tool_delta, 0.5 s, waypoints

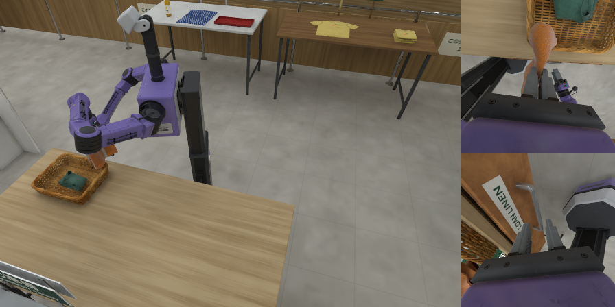R -780 1269 1307, 16 77 -62, 25 57 78, 31. L -713 967 1129, 0 100 0, -92 0 40, 9. Base. Camera 2010, -1 70 72, 100 1 0

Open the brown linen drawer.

R500501579 L500500500500500500496 B500500500
